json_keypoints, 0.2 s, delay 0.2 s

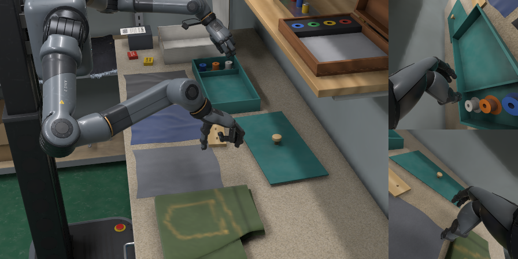R 469 -347 926, 0 -1 -100, 100 1 0, 80, tips 17 -2 123, 28 95 125, 6 95 125, -13 40 67. L 653 318 911, 37 15 -92, -37 93 0, 38, tips 17 -19 124, 26 -74 125, 6 -74 125, -13 -40 67. Base. Camera 152 -1648 1805, 15 84 -53, 98 -20 -3
{"right": {"points": [469.6, -346.8, 1046.3, 419.1, -348.0, 926.5, 519.3, -346.7, 926.2], "thumb": [16.6, -1.9, 123.4], "index": [28.0, 94.8, 124.5], "middle": [5.6, 95.0, 124.7], "ring": [-13.1, 40.0, 66.5]}, "left": {"points": [609.0, 300.1, 1021.2, 642.6, 344.7, 911.1, 664.3, 290.8, 911.2], "thumb": [16.9, -19.3, 124.0], "index": [26.0, -74.0, 125.0], "middle": [5.6, -73.6, 124.8], "ring": [-13.1, -39.9, 66.5]}, "base": [0.0, 0.0, 0.000]}

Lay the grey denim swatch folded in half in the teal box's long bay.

{"right": {"points": [469.5, -347.1, 1046.1, 419.3, -348.4, 926.2, 519.1, -347.1, 926.0], "thumb": [16.7, -1.8, 123.4], "index": [27.7, 95.0, 124.5], "middle": [5.6, 95.2, 124.7], "ring": [-13.1, 40.0, 66.6]}, "left": {"points": [582.3, 204.9, 1029.6, 585.5, 266.9, 915.6, 641.7, 185.3, 915.9], "thumb": [16.9, 1.2, 124.0], "index": [28.3, -94.6, 124.8], "middle": [5.6, -94.6, 124.9], "ring": [-13.3, -39.9, 65.8]}}
